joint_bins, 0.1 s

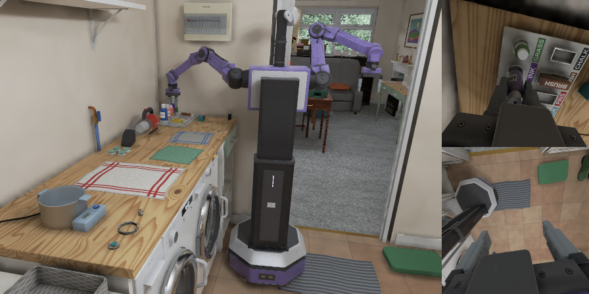R joints 154 -12 -103 131 47 -81 -90, 76 -515 1210, 0 0 -100, 0 -100 0, 94. L joints 131 40 -44 64 34 -67 -50, 380 711 1006, 0 0 -100, -8 -100 0, 29. Torso joints 836. Base. Camera -1886 112 1509, 94 10 -33, 11 -99 1

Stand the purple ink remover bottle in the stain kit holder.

128 128 128 128 128 128 128 255 127 128 128 128 128 129 128 71 128 128 128 128
